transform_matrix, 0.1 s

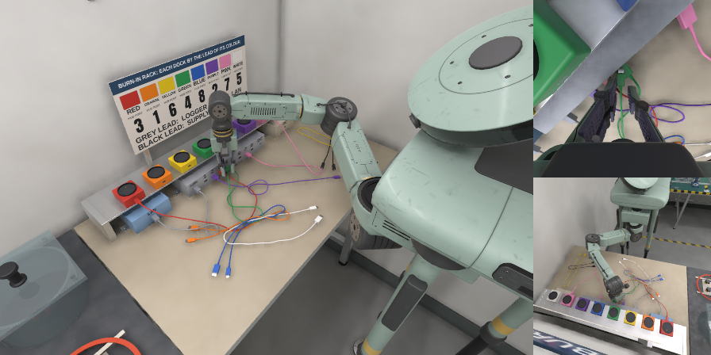R 754 13 901, 0 0 -100, -66 -75 0, 18. Base. Camera 123 525 1582, 49 -56 -67, -76 -66 -1
matrix: 0.750 -0.662 0.000 0.754 -0.662 -0.750 -0.003 0.013 0.002 0.002 -1.000 0.901; gripper: 0.018
base: 0.000 0.000 0.000

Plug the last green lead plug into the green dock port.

matrix: 0.750 -0.662 0.000 0.758 -0.662 -0.750 -0.002 0.011 0.001 0.001 -1.000 0.900
